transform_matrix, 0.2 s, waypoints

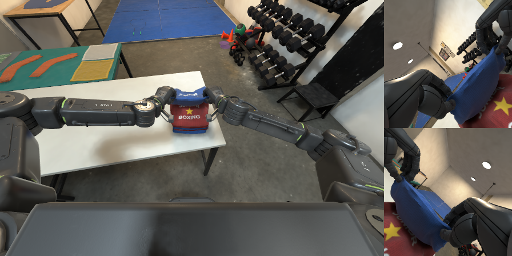R 558 -66 203, 52 20 -83, 78 30 55, 5, tips 13 33 103, 18 50 105, 4 50 105, -11 45 102, -23 47 92. L 554 85 203, 53 -18 -83, -79 27 -55, 2, tips 14 -35 102, 17 -49 104, 3 -50 104, -11 -46 102, -23 -48 92. Base. Head 0 57. Camera 124 0 619, 55 0 -84, 0 -100 0
right matrix: -0.360 0.778 0.515 0.558 0.933 0.301 0.198 -0.066 -0.001 0.552 -0.834 0.203; gripper: 0.005; thumb: 0.013 0.033 0.103; index: 0.018 0.050 0.105; middle: 0.004 0.050 0.105; ring: -0.011 0.045 0.102; little: -0.023 0.047 0.092
left matrix: -0.324 -0.787 0.525 0.554 -0.946 0.271 -0.177 0.085 -0.004 -0.554 -0.832 0.203; gripper: 0.002; thumb: 0.014 -0.035 0.102; index: 0.017 -0.049 0.104; middle: 0.003 -0.050 0.104; ring: -0.011 -0.046 0.102; little: -0.023 -0.048 0.092
base: 0.000 0.000 0.000
head: -0.001 0.990

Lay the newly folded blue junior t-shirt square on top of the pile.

right matrix: -0.360 0.773 0.523 0.554 0.933 0.298 0.202 -0.067 0.000 0.560 -0.828 0.198; gripper: 0.000; thumb: 0.014 0.040 0.101; index: 0.017 0.045 0.103; middle: 0.004 0.047 0.104
left matrix: -0.319 -0.784 0.532 0.551 -0.948 0.264 -0.180 0.085 0.001 -0.561 -0.828 0.199; gripper: 0.000; thumb: 0.013 -0.039 0.101; index: 0.017 -0.045 0.103; middle: 0.003 -0.049 0.104; little: -0.023 -0.049 0.092
